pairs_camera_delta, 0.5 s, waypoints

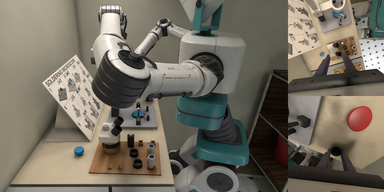R 31 10 1174, 33 79 52, -37 -41 84, 42. L -103 2 674, -3 90 44, 99 9 -11, 50. Base. Camera 535, 3 -90 -43

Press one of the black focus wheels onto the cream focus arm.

R: position x=-17 y=-55 z=-76 rotation rx=-9.3 ry=+2.6 rz=-3.3 grip=-10 | L: position x=+19 y=-88 z=+35 rotation rx=+11.6 ry=-8.6 rz=-2.5 grip=+17
